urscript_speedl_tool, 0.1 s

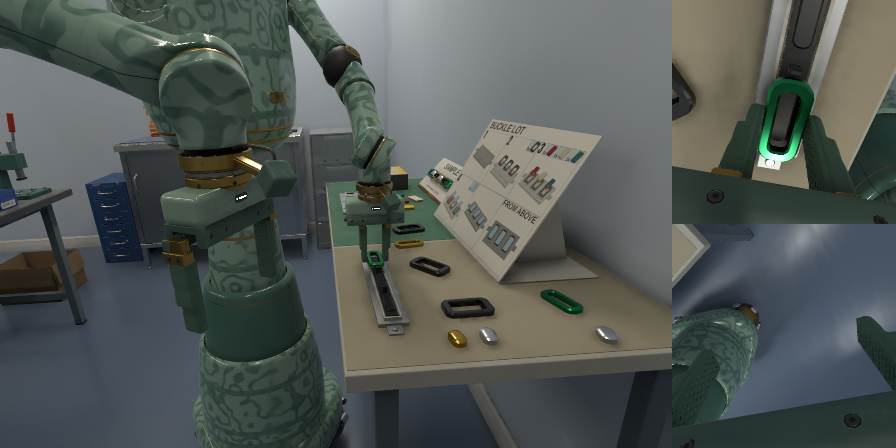R -119 200 371, 0 100 0, -42 0 -91, 110. L 64 320 719, -1 100 -1, -100 -1 -4, 32. Base. Camera 1156, -2 33 94, 100 5 0

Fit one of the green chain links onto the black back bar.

speedl(in_tool([0.000, 0.000, 0.000, 0.00, 0.00, 0.00]), a=5) # right
rq_move(0) # right
speedl(in_tool([0.003, -0.008, 0.027, 0.00, 0.00, 0.00]), a=5) # left
rq_move(202) # left
set_base([0.000, 0.000, 0.00])
